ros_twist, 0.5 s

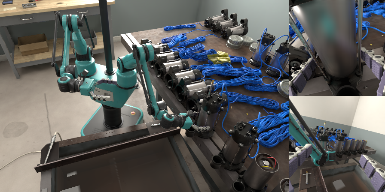R 477 330 352, -23 97 -1, 97 23 0, 116. L 252 787 94, -62 72 -32, 76 65 -1, 108. Camera 1182 760 1031, -70 -27 -66, -37 93 2

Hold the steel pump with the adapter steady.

right_twist: {linear: {x: -0.001, y: -0.001, z: 0.000}, angular: {x: 0.00, y: 0.00, z: 0.00}}
right_gripper: {position: 0.116}
left_twist: {linear: {x: 0.062, y: -0.070, z: 0.054}, angular: {x: 0.27, y: -0.04, z: -0.54}}
left_gripper: {position: 0.105}
